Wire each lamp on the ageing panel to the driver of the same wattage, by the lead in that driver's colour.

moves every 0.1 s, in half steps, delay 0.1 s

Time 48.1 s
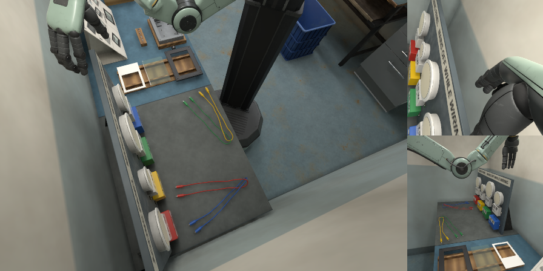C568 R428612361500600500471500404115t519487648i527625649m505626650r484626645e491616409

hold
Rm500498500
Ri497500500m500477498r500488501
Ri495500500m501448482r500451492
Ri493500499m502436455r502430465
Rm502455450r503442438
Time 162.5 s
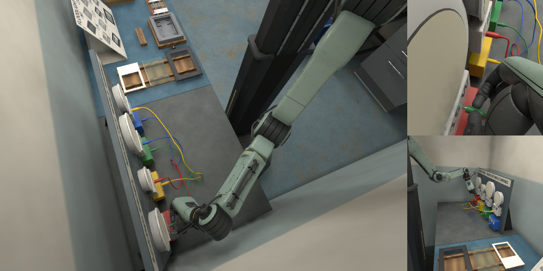C568 R485697246470581450471542586000t523542628i525566631m508554576r487552567e565647318

hold
hold
R489498499
R486498499
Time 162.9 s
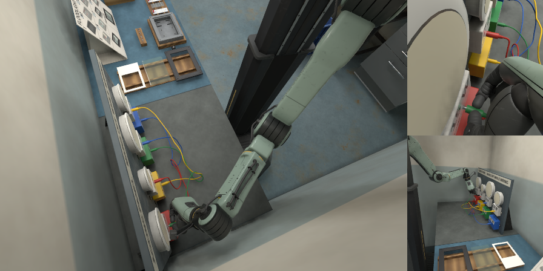C568 R485697246470581450471542586000t522542629i525566631m508554576r487552567e565646318

R483498498
R482498497
hold
hold
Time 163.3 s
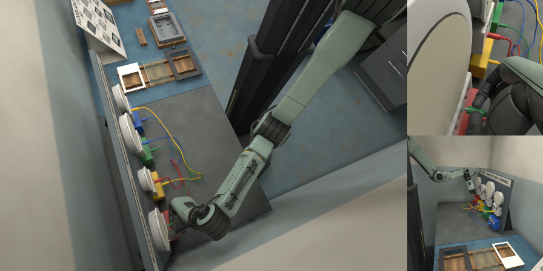C568 R484697246470581450470542586000t521542628i525566631m508554576r487552567e564646318

hold
hold
R498500501
R505502503
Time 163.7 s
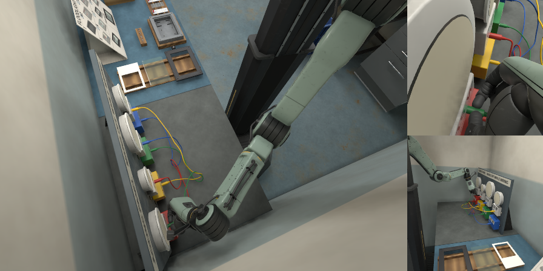C568 R483697246470581450470542586000t521542629i525566631m508554576r487552567e564646318

R505502503
hold
hold
R503500503500500500500t503509496i502491495
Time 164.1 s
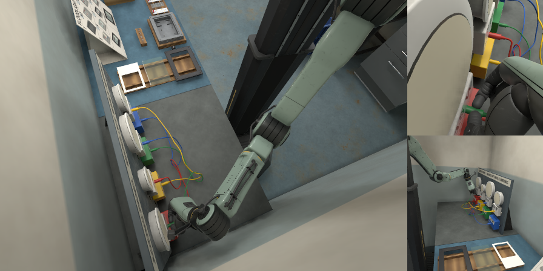C568 R484697246470581450470542586000t522542629i525566631m508554576r487552567e565646318

Rt499500500i500499500
Rt500499500i500501500
hold
R503502500498502501500t500499500i500501500
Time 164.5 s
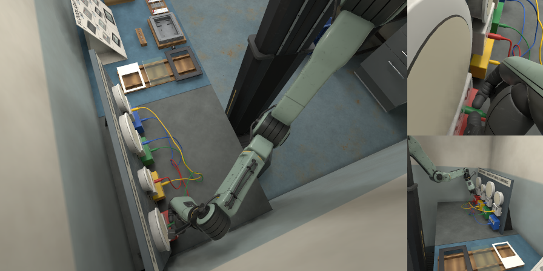C568 R484697246470581450470542586001t523540629i525567631m508554576r487552567e565646318

R502502499498502504500i500502500
R502502499499502506500t500495500i499506500m500500501r500500501
R504498502499502506500t499491499i498512499m500499506r500498506
R518488509t500490501m500499507r500497508
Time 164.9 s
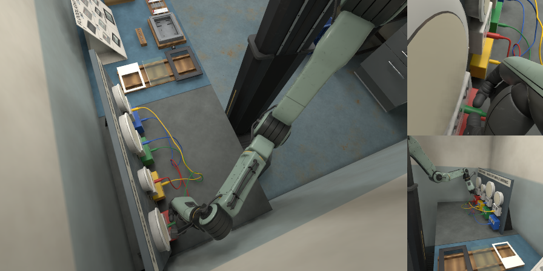C568 R484697247467580450470542586009t522536629i524573631m508554578r487551569e566648319

R534476516498500501500t500496500m500500507r500497508
R550464529t500501500i500501500m500500507r500499506
R561456543500494500500t500503499m500499506r500500504
R557458551502480499500r500500503
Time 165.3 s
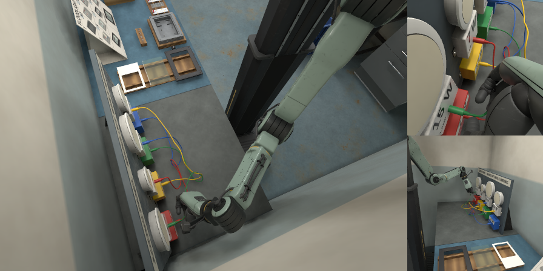C568 R495690253467579448469542585014t522533629i523579631m508553587r487548578e573654327

R550464555502468499500
R545468559500464497500t500501500m500500501r500500501
R541470570502458496500
R540472584503454497500
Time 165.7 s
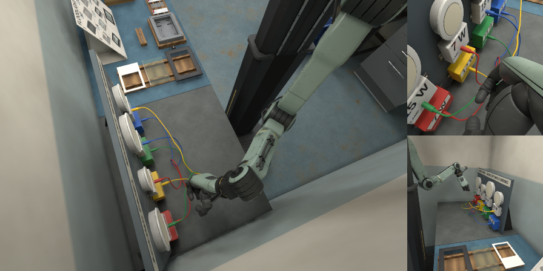C568 R506682266483580442447542574012t522534629i523579631m508552589r487548580e581661341

R538476591502454499500
R530480591503454497500
R520488582503460497500
R512496562502470499500
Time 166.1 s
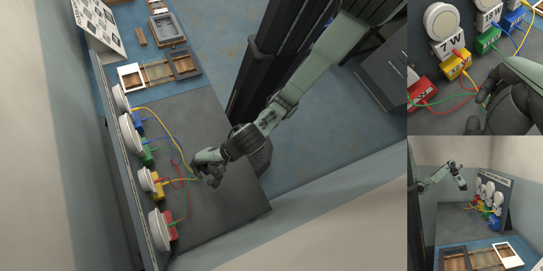C568 R513678286504581441426542553012t522534629i523579631m508552589r487548580e589665357

R506498539502480499500
R503500516
hold
hold
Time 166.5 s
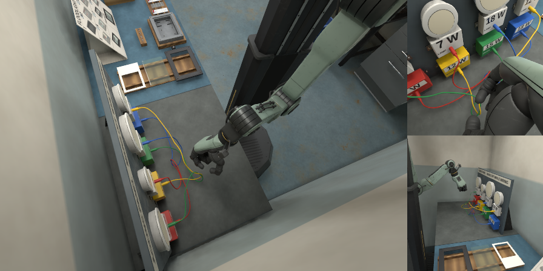C568 R514678291510581442422542546012t522534629i523579631m508552589r487548580e591666360

hold
hold
hold
hold
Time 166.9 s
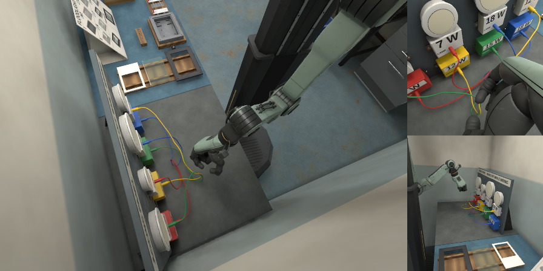C568 R514678291510581443422542547012t522534629i523579631m508552589r487548580e591666360

hold
hold
hold
hold
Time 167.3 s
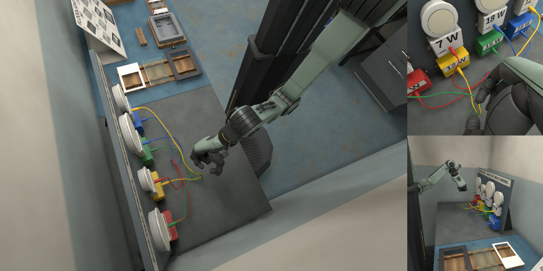C568 R514678291510581443422542547012t522534629i523579631m508552589r487548580e591666360

done
